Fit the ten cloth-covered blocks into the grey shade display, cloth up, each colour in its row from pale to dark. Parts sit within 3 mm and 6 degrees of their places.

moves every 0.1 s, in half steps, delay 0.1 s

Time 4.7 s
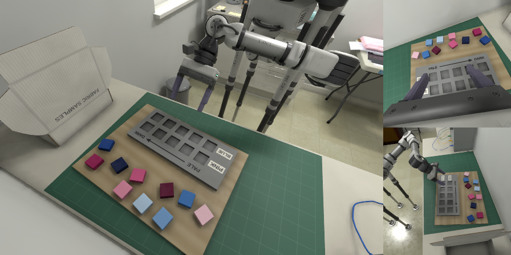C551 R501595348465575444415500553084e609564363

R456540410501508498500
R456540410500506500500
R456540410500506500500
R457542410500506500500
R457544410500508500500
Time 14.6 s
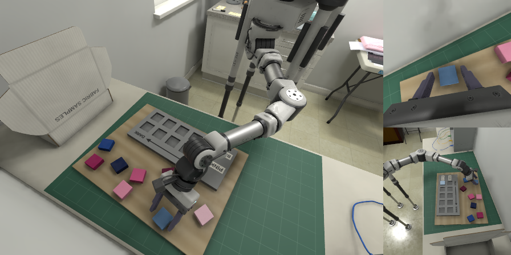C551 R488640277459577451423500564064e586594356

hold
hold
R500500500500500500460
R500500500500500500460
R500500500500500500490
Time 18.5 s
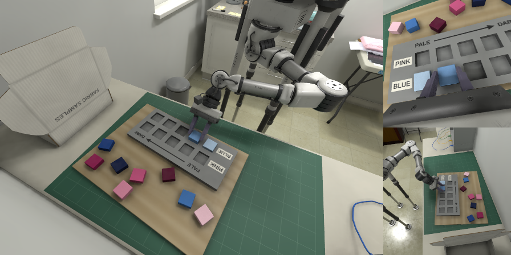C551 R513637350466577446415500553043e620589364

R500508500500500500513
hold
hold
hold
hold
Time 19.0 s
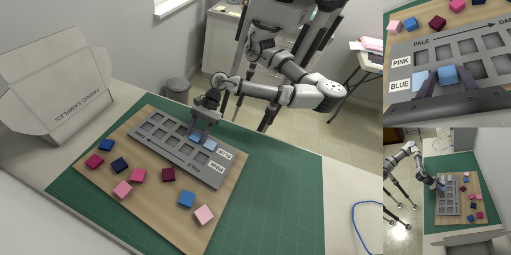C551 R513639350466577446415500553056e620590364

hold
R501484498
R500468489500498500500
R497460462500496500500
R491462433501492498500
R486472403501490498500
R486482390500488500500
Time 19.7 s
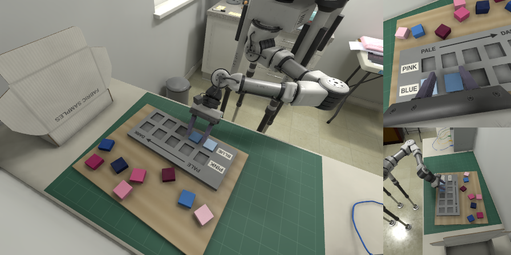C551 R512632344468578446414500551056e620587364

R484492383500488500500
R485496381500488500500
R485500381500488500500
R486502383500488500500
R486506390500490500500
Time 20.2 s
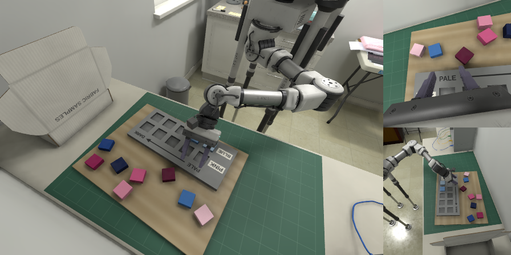C551 R509629318474578444409500542056e612586361

R487512401500490500500
R491522429
R494526456498496499500
R498522480
R499512493
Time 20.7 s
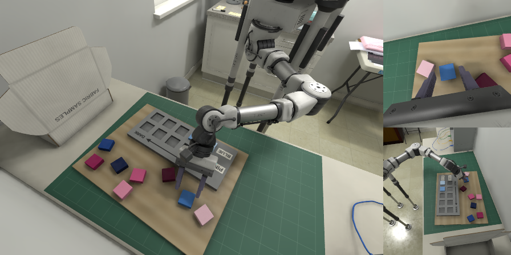C551 R506633294479579442406500535056e603589358

hold
hold
hold
R500510496500500500504
R499520491
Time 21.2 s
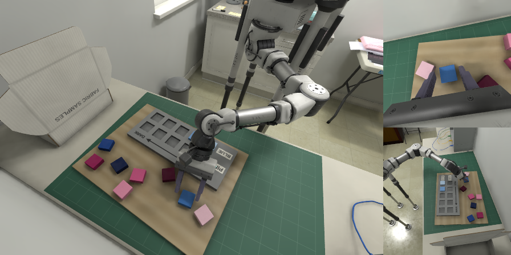C551 R506635293479578442406500535056e602590358

R499526491
R498524495500500500494
R499520497
R500514500
hold
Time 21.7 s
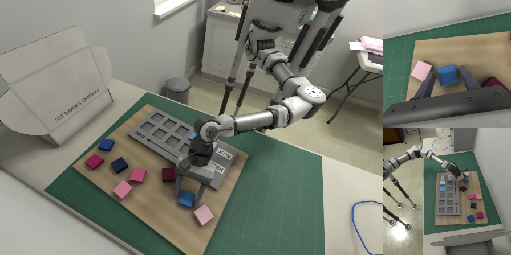C551 R506640291479579442406500535060e601592358

hold
hold
R500500500500500500460
R500500500500500500460
R500500500500500500490
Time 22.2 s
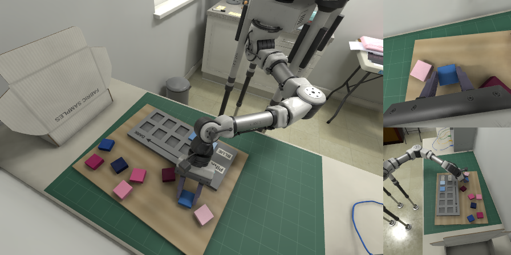C551 R506641291479579442406500535043e602593358

R500500500500500500490
R500492500500500500490
R499474502
R499458517
R497448542500504500500
R493452573500506500500e524468506
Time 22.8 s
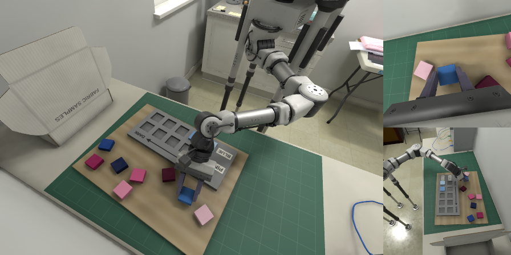C551 R506635293479578442406500535043e602591358

R489464599502508501500e526472506
R489480615500510500500e519480506
R487492618500510500500e517488505
R489496619501510498500
R489496619503510499500
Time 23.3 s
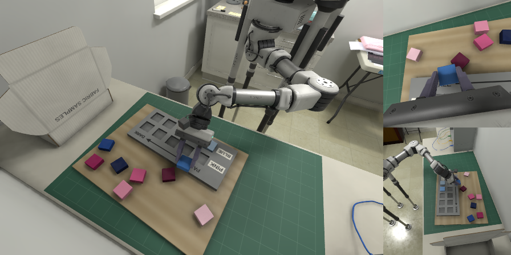C551 R503629319474578443409500542043e607585359

R488500621502512501500
R486504620502512501500
R488508616500510500500
R489512608501508498500
R491518588501508498500
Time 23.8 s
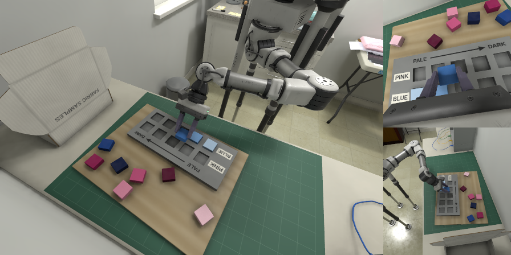C551 R500629349469578446413500550043e606584359

R493526558
R497526529
R498518510
R499508502
R500502500
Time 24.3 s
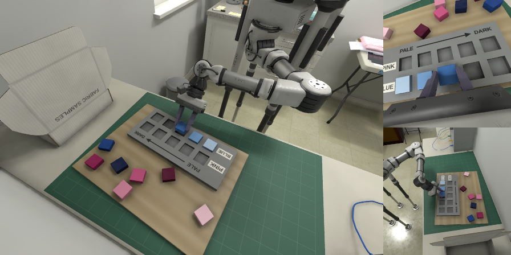C551 R499634359468579447415500553043e601586358

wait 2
R501504498
R503510499500502500500
R503512499
R500512500
R500514500
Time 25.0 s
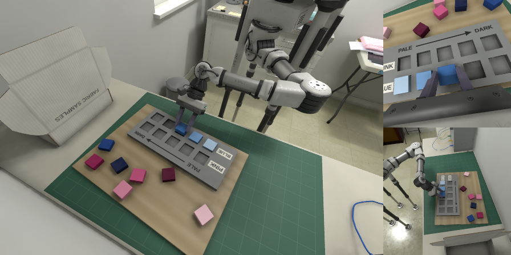C551 R499635359467579448415500553043e602587358

R500516500
R500512500
R500508500500500500513
hold
R500502500
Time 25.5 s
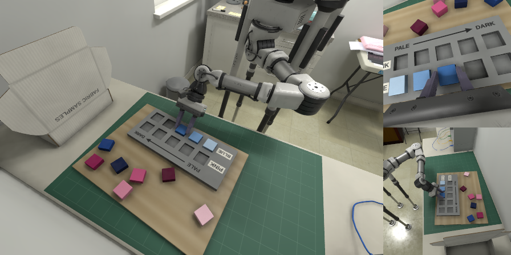C551 R499638359467579448415500553043e602588358

hold
hold
hold
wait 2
R498484499
R490468498500504500508
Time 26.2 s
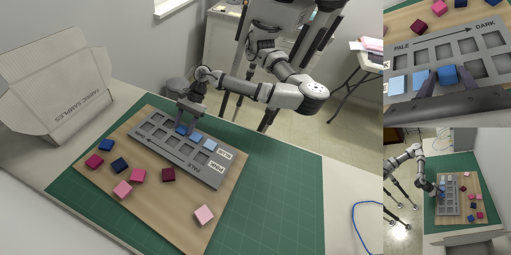C551 R499639359467579448415500553056e602588358

R466460492499514502500
R441466486499526502500
R423476481500536500500
R413486479500540500500
R412490476499542502500
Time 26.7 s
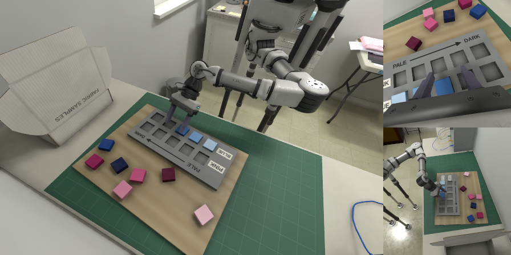C551 R489631357459579453425500566064e598585357

R410494477499542502500
R412496478499542502500
R411498480499542502500
R412498478501542503500
R412498478501542503500
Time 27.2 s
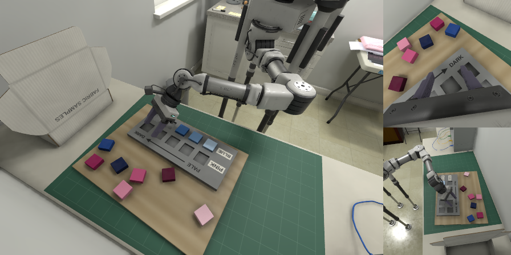C551 R467630351445578470453500588064e588587356

R412500478499542502500
R412502478499542502500
R412504478499540502500
R413504479500540500500
R419504481498538499500
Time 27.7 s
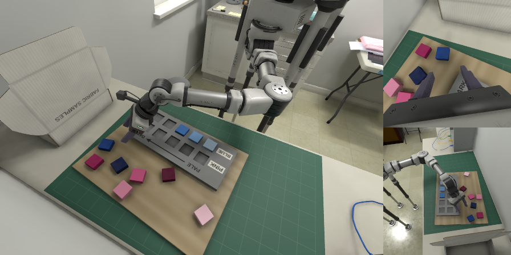C551 R445630345437577492487499599064e570591357

R427508482499536502500
R445514487499526502500
R463520491499518502500
R482516497
R494510498
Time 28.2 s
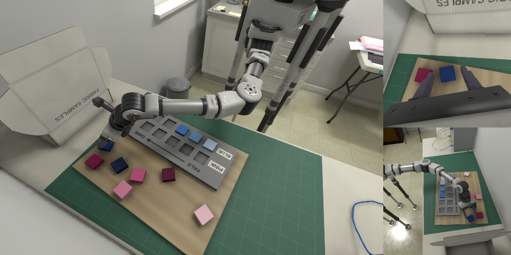C551 R428633341437577509514499599064e550596363

hold
R501502498
hold
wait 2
R497510501
R496522500
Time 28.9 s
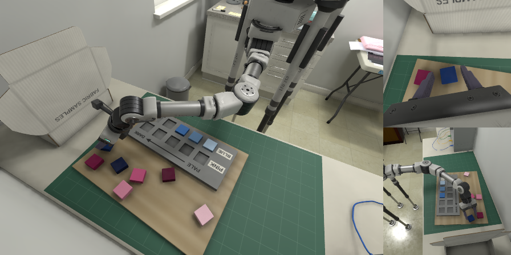C551 R428634341437577509515500599064e549596363

R494530500
R496530498500502500486
R498522499
R500514500
R500508500
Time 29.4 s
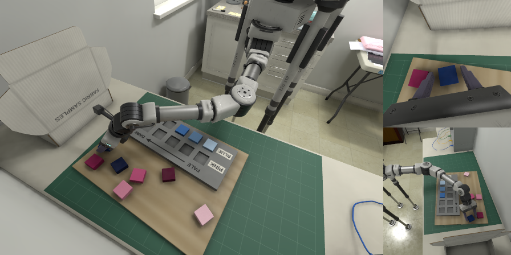C551 R427640341437577510516500599064e548599364

hold
hold
R501500498500500500460
R500498500500500500460
R500498500500500500490
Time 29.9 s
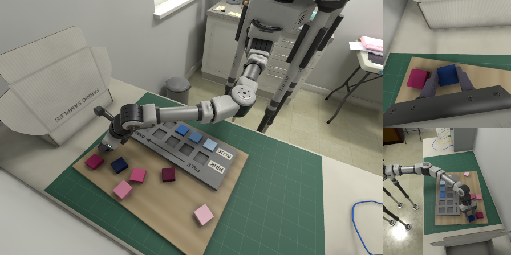C551 R427641341437577510516500599043e548600364

R500500500500500500490
R500498500500500500490
R502484501500498500500
R506468502
R518454508500490500500
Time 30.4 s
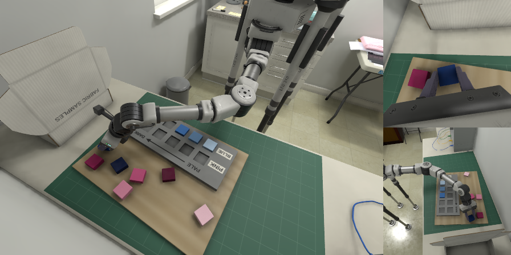C551 R427639341437577510515500599043e548599364

R535450515500480500500
R551460524500470500500
R560474527500466500500
R565486532500462500500
R565492532500462500500
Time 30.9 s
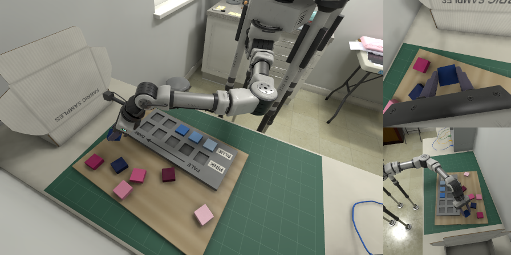C551 R438630346436577495493501600043e562592359

R565494532502462501500
R566496530503462499500
R566496530503462499500
R566498530500462500500
R566500530500462500500
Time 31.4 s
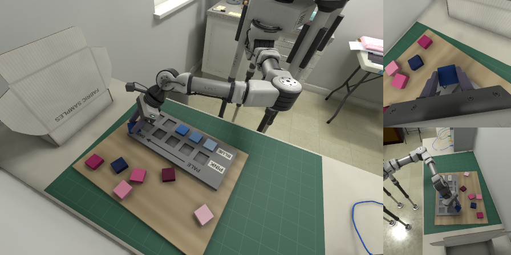C551 R454628354441577475461500592043e576584357

R566500530500462500500
R566500530501462498500
R566502530501462498500
R566504530500462500500
R565506532500462500500
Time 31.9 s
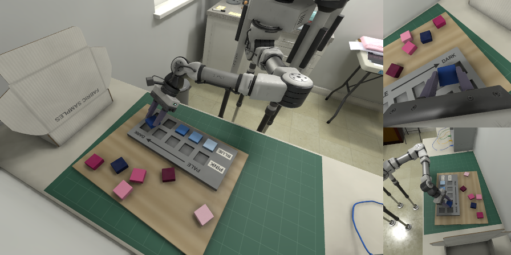C551 R471628361452577457434500575043e583580357

R561508530500464500500
R555512525501468498500
R540520519501476498500
R525526513501484498500
R511522505
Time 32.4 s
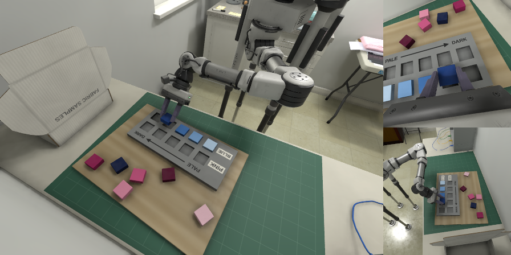C551 R483631367464577447417500556043e583579357

R504514502
hold
hold
hold
R500506500
R500512500
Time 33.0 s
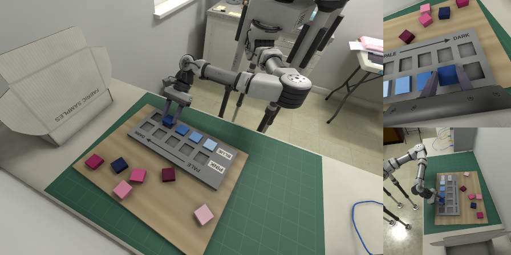C551 R485634368467577446415501553043e582581357

R500516500
R500514500
R500512500
R500512500
R500512500
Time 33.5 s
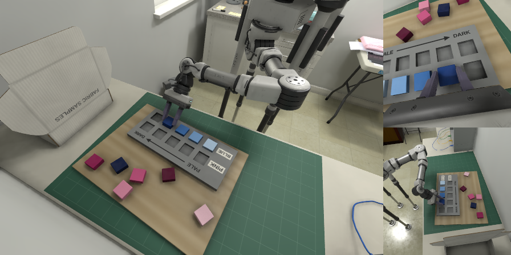C551 R485637368467577446415501553043e582583356

R500510500500500500513
hold
hold
hold
hold
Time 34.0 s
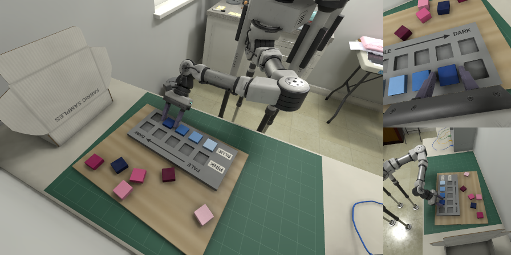C551 R485639368467577446415500553055e582583356

hold
R498488499
R493472495500502500509
R480460476500504500500
R463460454500506500500
R447470434500510500500
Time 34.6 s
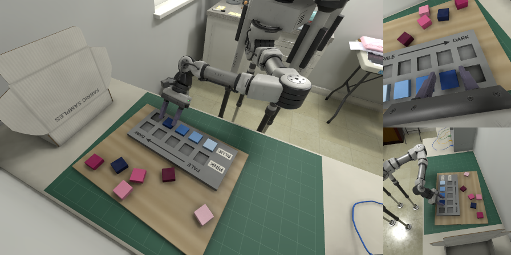C551 R482633365466577447416500555061e582581357

R437482423499512502500
R435490418499512502500
R433494417500512500500
R432498419500512500500
R430500419499512502500
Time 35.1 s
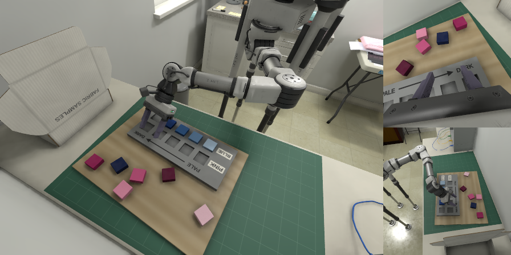C551 R467629346461577450422500562064e578581357

R431502417499514502500
R433502417499514502500
R439506424500512500500
R444510433497510501500
R458518450497508501500
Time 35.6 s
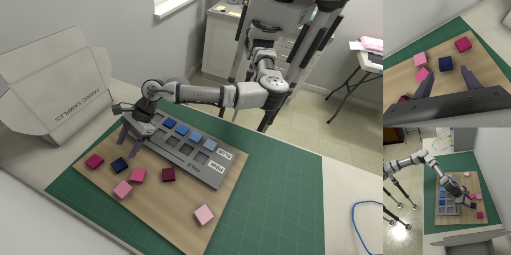C551 R450630326455577455429500570064e567584358

R474522469
R488518486500502500500
R495512496
hold
hold
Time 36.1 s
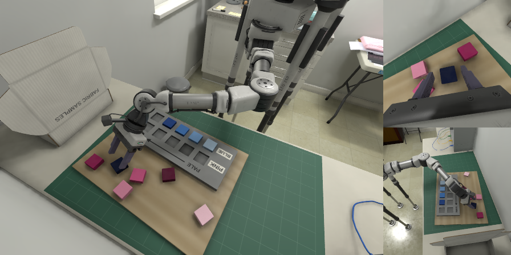C551 R446634320454577456431500572064e561588359

hold
R499510497
R497522492
R497530492
R498528495500500500486
R500522500
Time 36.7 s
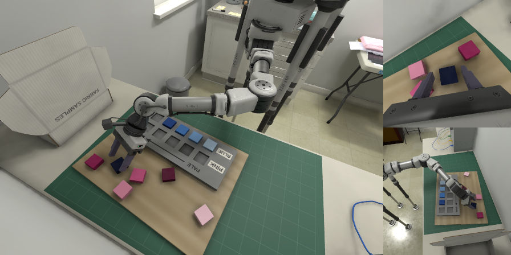C551 R445637319454577456431500572064e561590359

R500514500
hold
R500502500
R500500500500500500460
R500500500500500500460
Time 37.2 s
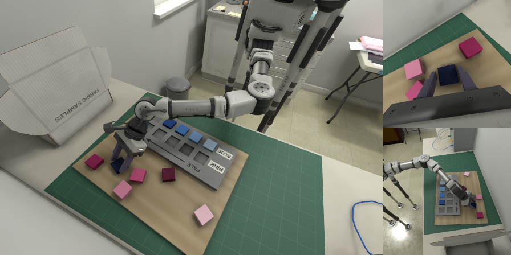C551 R445641318454577456431500572050e560591359

R500500500500500500490
R500500500500500500490
R500498500500500500490
R499484502
R502466505
R511452524500496500500e514468497
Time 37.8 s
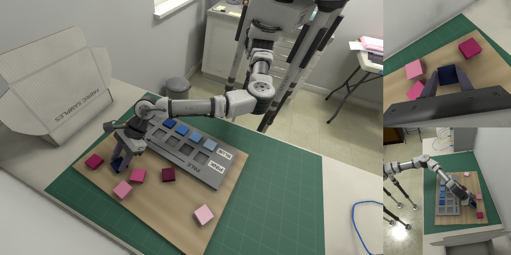C551 R445639319454577456431500572043e561591359

R522448546500494500500e521458496
R533456572500490500500e530460495
R541474589500488500500
R544486601500488500500
R545492604500488500500
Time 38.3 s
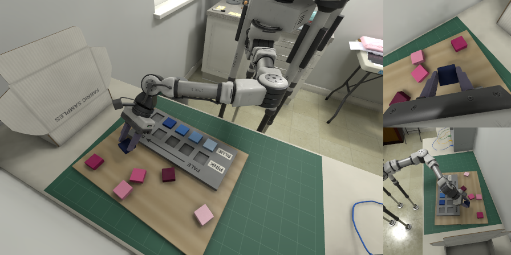C551 R452629334457576452426500567043e566583358

R547496604503486499500
R546500602503486499500
R545502604501486498500
R545506604500488500500
R543510598500488500500
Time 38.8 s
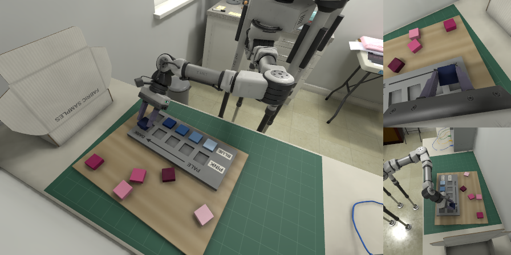C551 R464628360462577448419500559043e569579358

R538516585500488500500
R526522561501492498500
R517528537501496498500
R508522516
R502514505
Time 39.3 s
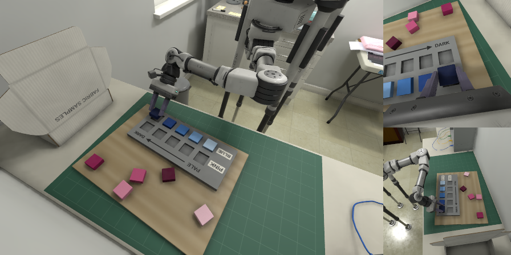C551 R471633377466577445415500553043e565580359

hold
hold
hold
R500498500495500502500
R500498500490500504500
R501498503486500507500
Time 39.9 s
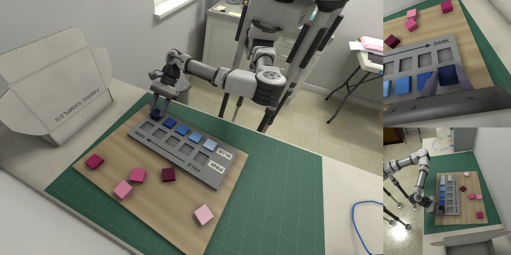C551 R471634377466576445415500553043e564581359

R501498503486500507500
R500506500490500504500
R500514500
R500518500
R500514500
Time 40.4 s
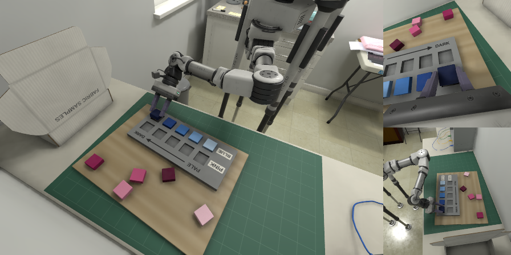C551 R471635377463569438415502553043e562580359

R500512500
R500512500
R500512500
R500510500500500500513
hold
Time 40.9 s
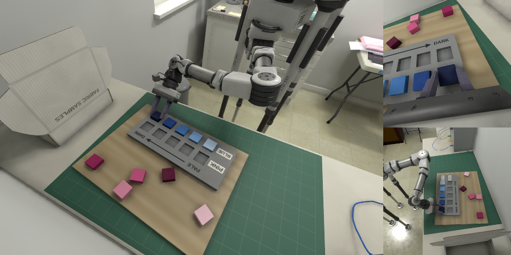C551 R471638377463569438415502553043e562582359

R500508500501500498500
hold
hold
hold
hold
hold
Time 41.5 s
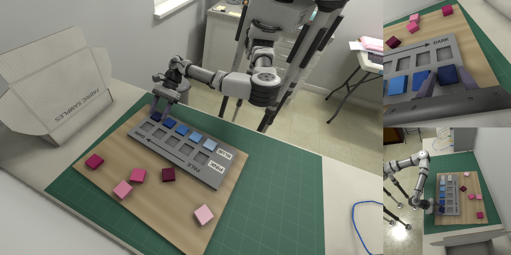C551 R471639377463569438415502553056e562583359

R502486494
R507470488501502498508
R518462462501504498500
R532466435503508499500e582470491
R545476408503510499500
R552484398503512499500
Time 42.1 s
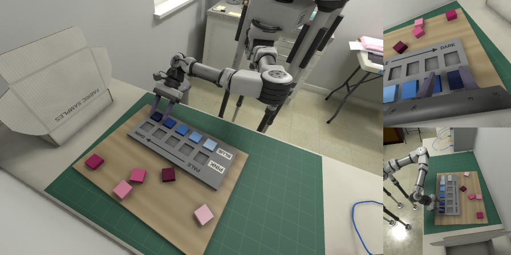C551 R474633370462570439417502555061e571578358

R553492394503512497500
R553494394503512497500
R553496394503512497500
R554496392503514499500e592498519
R552498392503514499500e578498520
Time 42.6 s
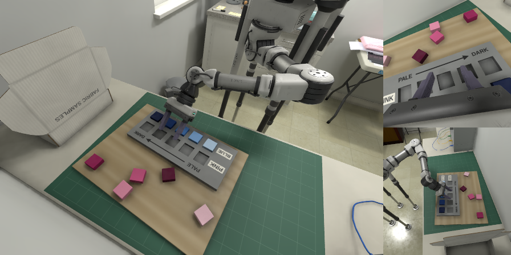C551 R488630344457572446423502564064e600577359

R554500392503512497500e568498520
R553500394503512497500e551500517
R553500394503512497500
R553500394503514499500
R553504394503514499500
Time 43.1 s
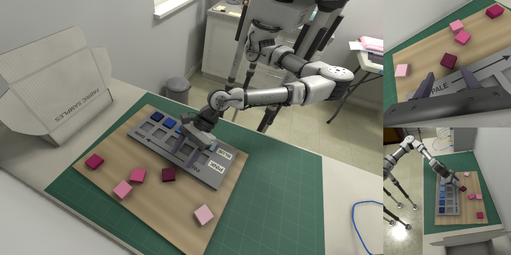C551 R500630320453574452430502571064e616577363

R554504392503512499500
R551504394503512497500
R548506401502512496500
R544510412501512498500
R533516436501508498500
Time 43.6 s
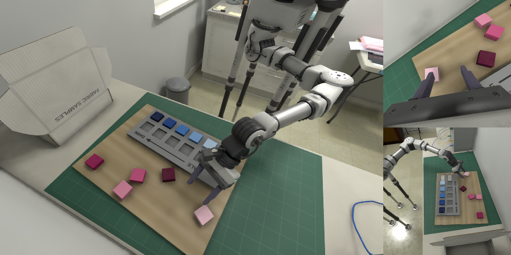C551 R514631291449577461439500579064e619582364

R522520457501504498500
R509516480
R503512493
hold
hold
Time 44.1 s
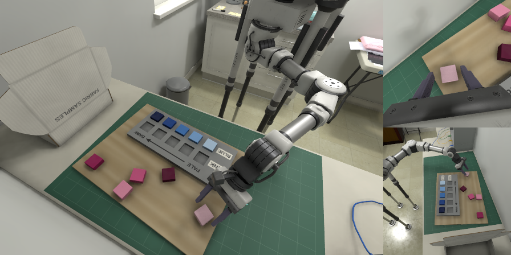C551 R520634281448577463442500581064e616587362

hold
R494510498
R491518496500502500500
R491526496
R496526498500500500486
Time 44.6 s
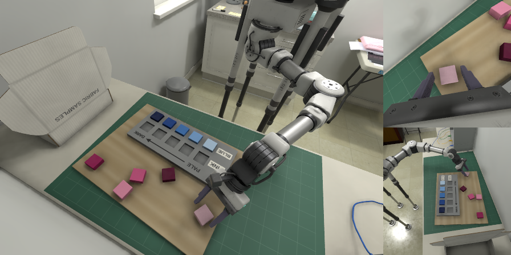C551 R518637281448577464443500582064e616588362

R501520498
R500512500
hold
hold
R500500500
